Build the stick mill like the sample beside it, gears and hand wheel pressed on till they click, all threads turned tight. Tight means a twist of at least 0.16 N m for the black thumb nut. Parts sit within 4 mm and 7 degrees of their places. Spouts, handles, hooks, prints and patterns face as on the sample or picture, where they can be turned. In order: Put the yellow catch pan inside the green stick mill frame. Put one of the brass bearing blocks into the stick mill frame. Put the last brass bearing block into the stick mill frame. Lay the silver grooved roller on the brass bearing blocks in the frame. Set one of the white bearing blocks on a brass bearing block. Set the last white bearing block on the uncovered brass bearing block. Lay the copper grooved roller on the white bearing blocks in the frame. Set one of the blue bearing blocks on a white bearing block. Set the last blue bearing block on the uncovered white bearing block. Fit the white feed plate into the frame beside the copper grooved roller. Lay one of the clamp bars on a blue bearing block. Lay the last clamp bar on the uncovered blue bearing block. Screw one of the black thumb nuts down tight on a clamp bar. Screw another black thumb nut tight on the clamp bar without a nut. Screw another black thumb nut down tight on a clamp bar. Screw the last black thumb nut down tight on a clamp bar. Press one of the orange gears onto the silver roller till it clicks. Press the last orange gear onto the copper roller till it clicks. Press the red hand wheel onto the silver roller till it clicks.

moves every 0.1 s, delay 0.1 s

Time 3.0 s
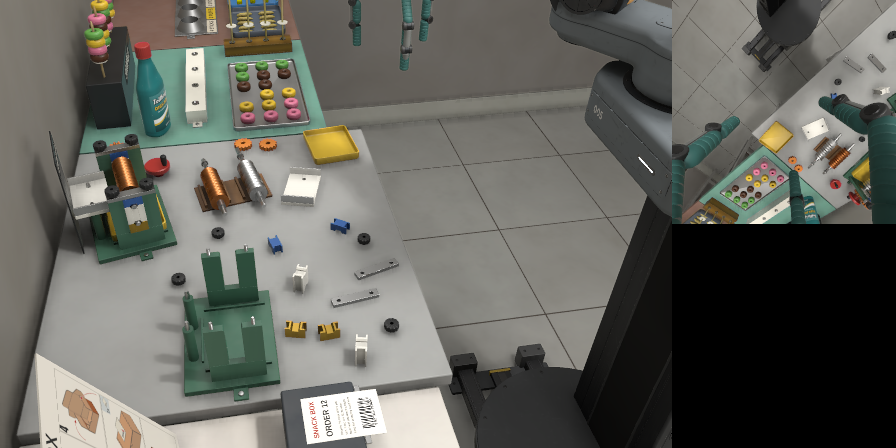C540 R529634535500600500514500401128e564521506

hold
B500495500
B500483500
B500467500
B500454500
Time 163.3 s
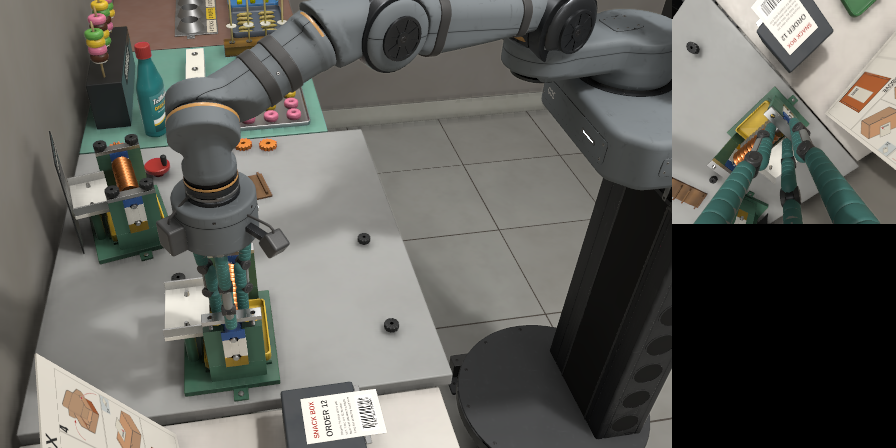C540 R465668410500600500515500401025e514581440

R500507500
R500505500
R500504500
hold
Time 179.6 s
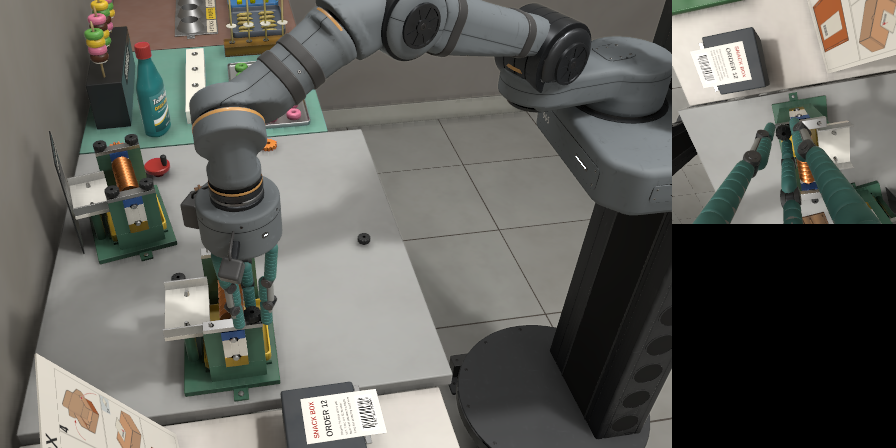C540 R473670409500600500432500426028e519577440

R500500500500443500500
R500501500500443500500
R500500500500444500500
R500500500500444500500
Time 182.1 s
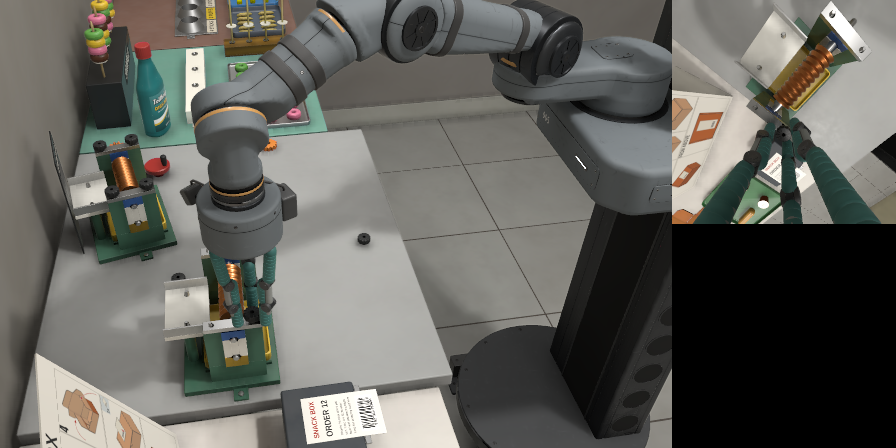C540 R473670410500600500496500600027e519579442

R500500500500545500500
R500500500500555500500
R500500500500556500500
R499500500500557500507
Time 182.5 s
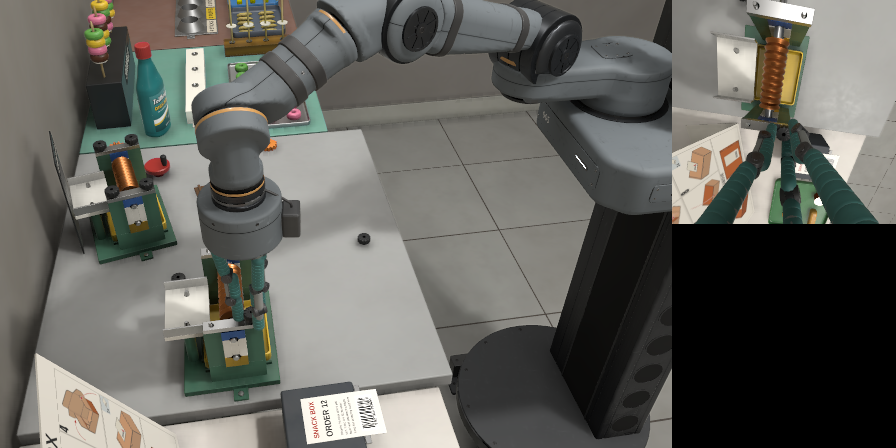C540 R473670409500600500550500587022e519579443

R499500501500557500505
R499500501500557500500
R499500501500556500500
R499500501500557500500
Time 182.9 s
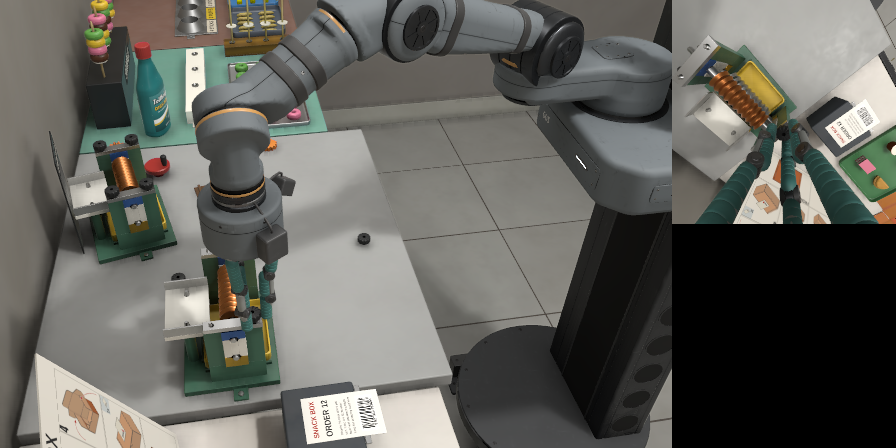C540 R473670409500600500598500519022e519578442

R500500501500557500500e499502501
R500500501500557500500
R500500501500557499500
R500500501500557499500
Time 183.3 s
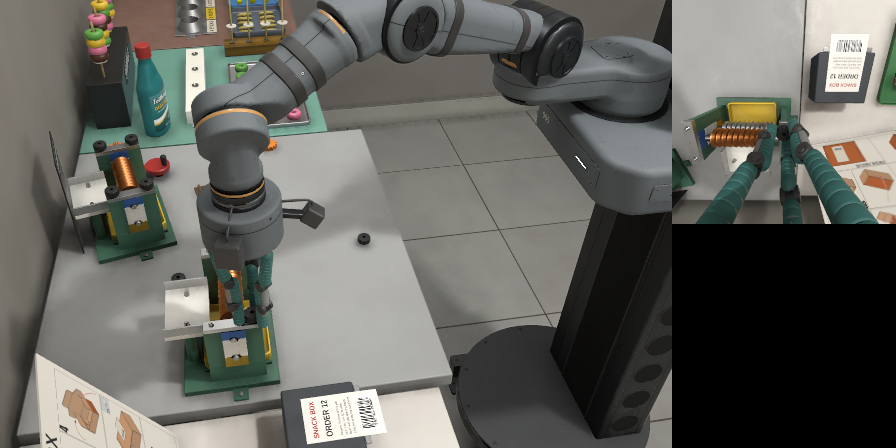C540 R473670409500600500578500438021e519579442

R500499501500557500500
R500499501500557500500
R500499501500557499500
R500499501500556499500
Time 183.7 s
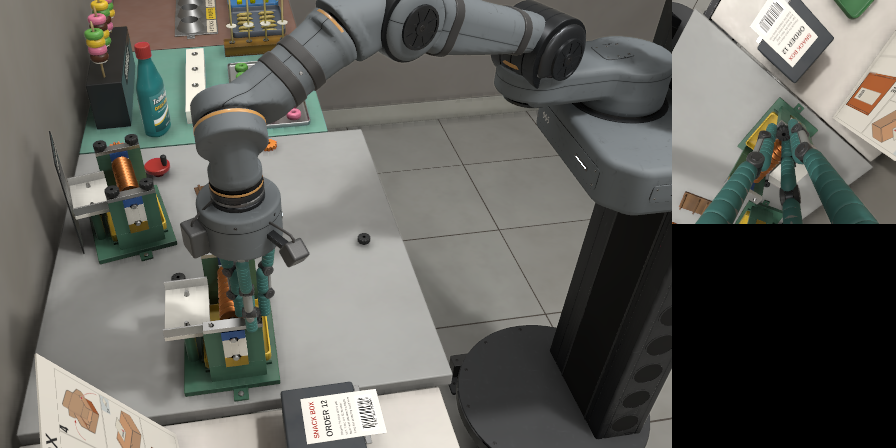C540 R473670409500600500494500400021e519578441

R500499501500557500500
R500499501500557500500
R500499501500557500500
R500499501500557500500
